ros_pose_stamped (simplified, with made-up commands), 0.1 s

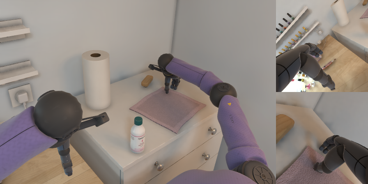R 743 -535 16, -1 3 -100, 19 -98 -3, 42, tips 17 12 106, 26 69 107, 7 69 107. L 457 150 224, 0 -1 -100, -100 0 0, 83, tips 17 11 104, 26 -92 107, 7 -92 107. Camera 54 277 628, 64 -56 -52, -64 -77 4
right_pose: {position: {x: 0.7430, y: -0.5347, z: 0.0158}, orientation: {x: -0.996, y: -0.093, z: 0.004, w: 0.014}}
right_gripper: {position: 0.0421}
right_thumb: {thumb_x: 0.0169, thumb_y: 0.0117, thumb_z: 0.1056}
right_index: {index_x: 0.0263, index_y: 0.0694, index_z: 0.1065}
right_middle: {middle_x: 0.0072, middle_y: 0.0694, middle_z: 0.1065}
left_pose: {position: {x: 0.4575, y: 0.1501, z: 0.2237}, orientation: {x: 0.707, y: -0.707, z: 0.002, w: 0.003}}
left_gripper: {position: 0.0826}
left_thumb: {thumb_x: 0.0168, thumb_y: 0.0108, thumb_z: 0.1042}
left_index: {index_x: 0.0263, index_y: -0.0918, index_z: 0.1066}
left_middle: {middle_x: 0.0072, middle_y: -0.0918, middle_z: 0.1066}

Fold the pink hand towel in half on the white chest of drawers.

right_pose: {position: {x: 0.7427, y: -0.5317, z: 0.0123}, orientation: {x: -0.996, y: -0.093, z: 0.006, w: 0.013}}
right_gripper: {position: 0.0284}
right_thumb: {thumb_x: 0.0169, thumb_y: 0.0200, thumb_z: 0.1045}
right_index: {index_x: 0.0263, index_y: 0.0639, index_z: 0.1055}
right_middle: {middle_x: 0.0072, middle_y: 0.0664, middle_z: 0.1055}
left_pose: {position: {x: 0.4576, y: 0.1501, z: 0.2237}, orientation: {x: 0.707, y: -0.707, z: 0.002, w: 0.002}}
